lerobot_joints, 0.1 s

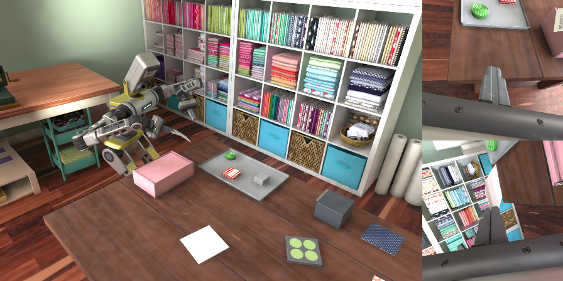R joints 70 88 -48 120 -54 50 -117, 422 -238 204, 52 73 -45, -26 -37 -89, 0. L joints 102 50 -82 137 -116 67 62, 413 58 151, 65 -45 -62, -56 -83 0, 0. Torso joints 272. Base. Camera 1180 -1495 962, -33 81 -49, 92 39 2
{"right_j1.pos": 70.0, "right_j2.pos": 88.4, "right_j3.pos": -48.5, "right_j4.pos": 119.7, "right_j5.pos": -54.1, "right_j6.pos": 50.5, "right_j7.pos": -117.0, "right_grip.pos": 0, "left_j1.pos": 101.7, "left_j2.pos": 49.5, "left_j3.pos": -81.6, "left_j4.pos": 136.9, "left_j5.pos": -116.2, "left_j6.pos": 67.0, "left_j7.pos": 61.6, "left_grip.pos": 0, "t1.pos": 271.9, "forward.pos": 0.0, "left.pos": 0.0, "turn_left.pos": 0.0}

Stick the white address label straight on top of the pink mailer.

{"right_j1.pos": 70.1, "right_j2.pos": 88.4, "right_j3.pos": -48.4, "right_j4.pos": 119.8, "right_j5.pos": -54.2, "right_j6.pos": 50.6, "right_j7.pos": -116.9, "right_grip.pos": 0, "left_j1.pos": 101.7, "left_j2.pos": 49.6, "left_j3.pos": -81.6, "left_j4.pos": 137.0, "left_j5.pos": -116.3, "left_j6.pos": 67.0, "left_j7.pos": 61.7, "left_grip.pos": 0, "t1.pos": 271.9, "forward.pos": -6.1, "left.pos": 0.5, "turn_left.pos": -7.1}
